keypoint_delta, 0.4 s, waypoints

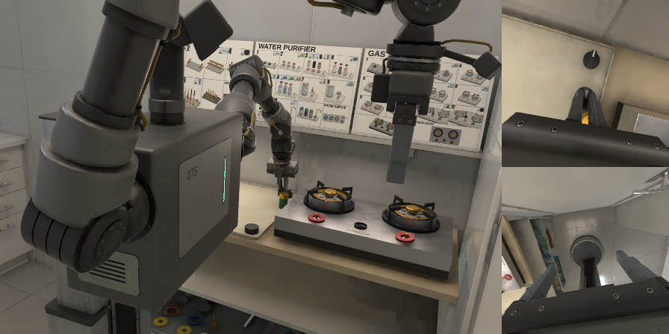R 206 152 542, 0 100 0, -34 0 -94, 110. L 155 562 1534, 12 95 29, 92 0 -39, 11. Base. Camera 631, 2 30 95, 100 -5 0

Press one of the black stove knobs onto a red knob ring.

R500500499499500500499500500 L521449441491501505511501496 B500500500
